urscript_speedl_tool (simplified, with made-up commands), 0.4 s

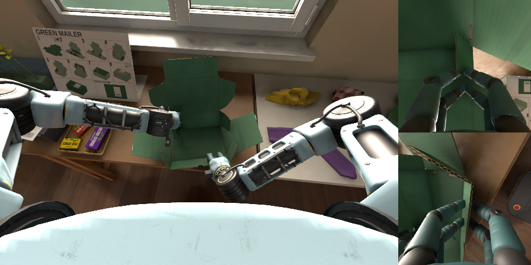R 58 620 198, -13 82 56, 17 57 -80, 0, tips 18 -4 130, 19 9 130, -19 7 131, -19 -6 128. L -113 569 365, 0 82 58, -100 0 0, 0, tips 19 4 130, 19 -9 132, -19 -4 130, -19 7 130. Base. Head 0 62. Camera 1444, 0 88 47, 100 0 0

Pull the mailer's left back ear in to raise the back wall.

right: speedl(in_tool([0.000, 0.000, 0.001, 0.00, 0.00, 0.00]), a=5)
right: rq_move(255)
right: set_thumb([0.000, 0.000, 0.000])
right: set_index([0.000, 0.000, 0.000])
right: set_middle([0.000, 0.000, 0.000])
right: set_ring([0.000, -0.003, 0.003])
left: speedl(in_tool([0.037, 0.031, -0.021, -0.13, 0.02, -0.18]), a=5)
left: rq_move(255)
left: set_thumb([0.000, 0.000, 0.000])
left: set_index([-0.003, 0.003, -0.003])
left: set_middle([0.000, 0.000, 0.000])
left: set_ring([0.000, 0.000, 0.000])
set_base([0.000, 0.000, 0.000])
set_head([0.00, 0.00])
